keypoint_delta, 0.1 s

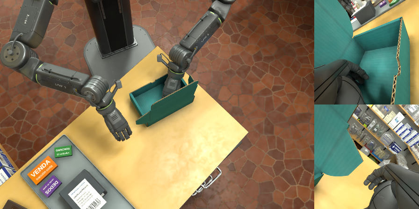R -111 1052 305, 3 100 -3, 60 -4 -80, 49, tips 13 8 105, 18 70 105, 3 70 105, -11 71 102, -23 72 91. L 48 1167 476, -8 100 1, 25 1 97, 56, tips 13 -5 104, 18 -74 105, 3 -74 105, -11 -74 102, -23 -76 91. Base. Camera 1184, 1 94 35, 100 -1 0

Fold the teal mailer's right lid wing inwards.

R530504515500500503501499492t500500500i500500500m500500501r500500500 L500502501501500504499499495t500501500i500500500m500500500r500500500l500500500 B500500500
